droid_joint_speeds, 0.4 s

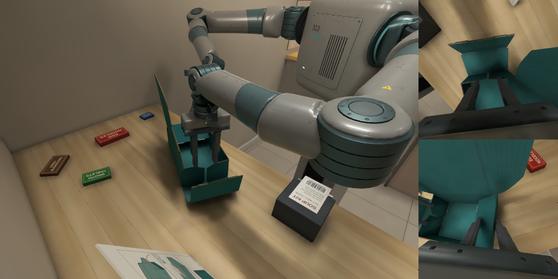R joints 89 45 -114 131 -140 58 -74, 557 -138 957, 47 27 -84, 1 -95 -30, 42. L joints 81 28 -90 106 -99 88 -12, 564 86 971, 0 0 -100, 100 0 0, 53. Torso joints 793. Base. Camera 727 564 1405, -28 -77 -57, -94 33 2

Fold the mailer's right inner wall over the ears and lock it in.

[0.16, 0.22, -0.17, -0.27, 0.78, -0.89, -0.61, 0.52, 0.00, 0.00, 0.00, 0.00, 0.00, 0.00, 0.01, 0.59, 0.001, 0.000, 0.000, 0.000]
